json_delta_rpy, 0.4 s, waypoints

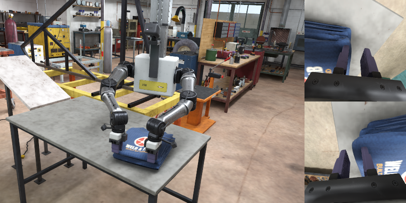R 695 -42 88, 9 -1 -100, -99 13 -9, 28. L 720 158 87, 9 -1 -100, 99 -13 9, 28. Base. Camera 1779 354 762, -93 -19 -32, -23 97 7

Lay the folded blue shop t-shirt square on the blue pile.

{"right": {"position": {"x": 3.9, "y": -0.3, "z": -0.9}, "rotation": {"roll": -0.2, "pitch": -2.3, "yaw": 0.0}, "grip": 0.30}, "left": {"position": {"x": 4.1, "y": 0.0, "z": -1.4}, "rotation": {"roll": -0.2, "pitch": -2.2, "yaw": 0.0}}}
